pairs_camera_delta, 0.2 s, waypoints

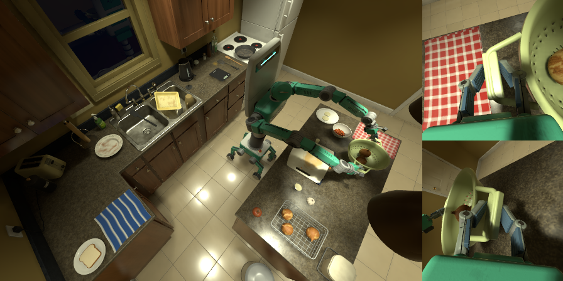R 1070 215 1252, 92 18 35, -34 81 48, 23. L 1310 -3 1387, 55 78 32, -68 63 -37, 25. Base. Camera 1349, -4 -54 -84

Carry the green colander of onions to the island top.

R: position x=+2 y=+19 z=+28 rotation rx=-0.3 ry=+0.0 rz=+0.9 grip=-23 | L: position x=+1 y=+17 z=+25 rotation rx=-0.2 ry=+0.1 rz=-0.5 grip=-25 | base forward=+0 left=+0 turn_left=+0.0
